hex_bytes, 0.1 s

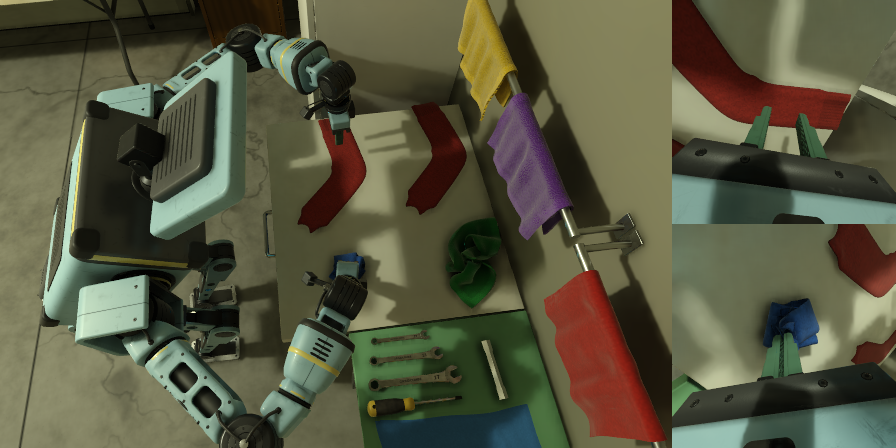R 18 1047 371, 4 87 50, 6 -50 87, 3. L -6 1016 784, 0 100 1, -19 -1 98, 36. Base. Camera 1212, -1 90 45, 100 1 0

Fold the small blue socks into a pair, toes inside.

8017F4815800800800FFF800800800800800800ACE800800800
